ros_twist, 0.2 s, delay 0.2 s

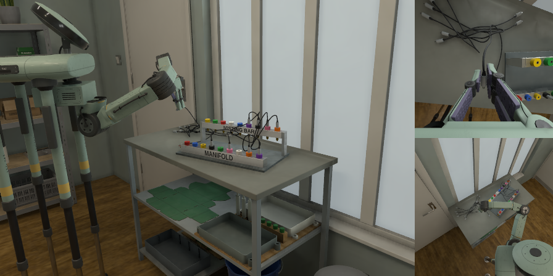R 592 293 993, 25 8 -97, 74 -66 13, 11. Base. Camera 677 -1476 1313, 3 96 -27, 100 -4 -4

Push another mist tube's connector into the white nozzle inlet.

twist: {linear: {x: -0.002, y: 0.110, z: 0.258}, angular: {x: 0.15, y: -1.02, z: 0.49}}
gripper: {position: 0.000}
cmd_vel: {linear: {x: 0.000, y: 0.000}, angular: {z: 0.00}}
